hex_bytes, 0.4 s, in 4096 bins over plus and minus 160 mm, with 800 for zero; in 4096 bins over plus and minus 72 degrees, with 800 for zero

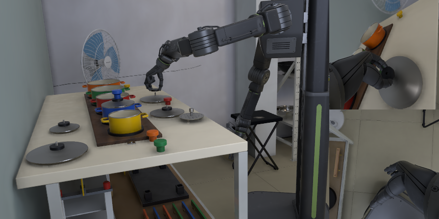R 345 736 1819, -43 63 -64, 7 73 68, 81, tips 13 -10 103, 18 89 104, 3 90 105, -11 90 102, -24 88 86. L -60 269 1532, 0 100 0, 91 0 -41, 32, tips 13 -17 104, 20 -62 105, 5 -62 105, -8 -36 47, -18 -35 43. Base. Camera 1177, -1 24 97, 100 6 0

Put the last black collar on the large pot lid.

8008008008008008000008008008008008008008008008008008008008008008007F57E381280880A800C9A7E48057FC800800800800800800800800800800800800800800800
